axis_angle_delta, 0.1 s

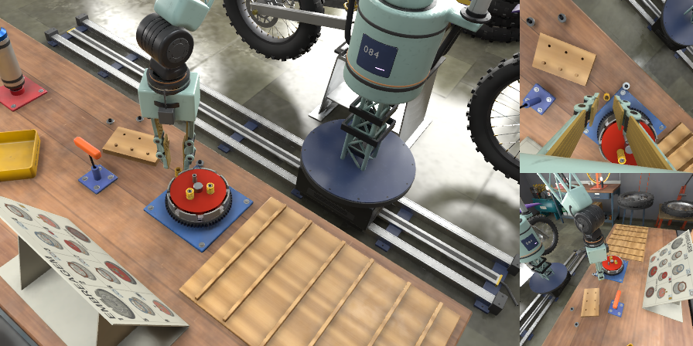R 890 -155 64, 0 0 -100, -56 83 0, 36. Base. Camera 1454 472 960, -55 -37 -75, -61 79 6

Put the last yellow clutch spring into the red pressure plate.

position: -0.1 0.0 -1.4
base: 0.0 0.0 0.0
